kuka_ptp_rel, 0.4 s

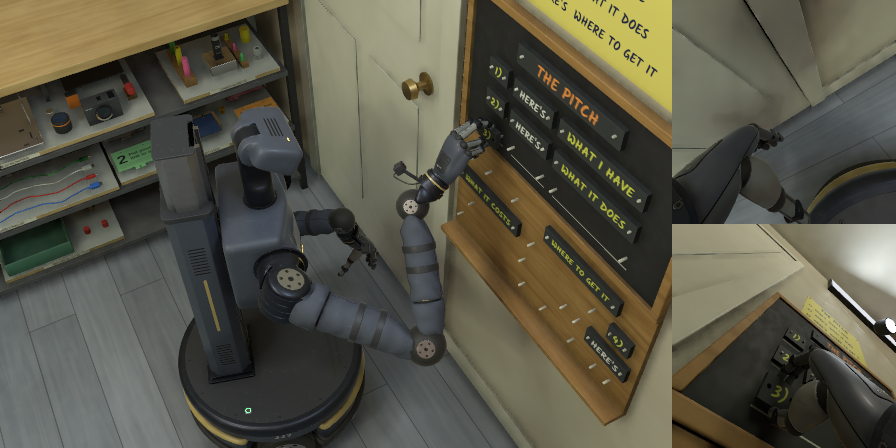R joints 70 27 -36 122 -9 -52 55, 556 -82 1021, 95 30 1, -2 1 100, 38, tips 15 19 124, 24 72 125, 6 72 125, -10 43 56, -22 42 51. L joints -17 16 -21 132 -5 -100 47, 293 169 332, -32 -13 -94, -86 -36 35, 96, tips 15 12 123, 21 -106 124, 4 -106 125, -13 -107 122, -28 -104 102. Torso joints 272. Base. Camera 72 -1356 2207, 7 67 -73, 98 -17 -6

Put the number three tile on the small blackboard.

R: PTP_REL {A1 -0.03, A2 -0.84, A3 -0.19, A4 -1.93, A5 -0.75, A6 1.46, A7 0.09}
R: GRIP(23.3)
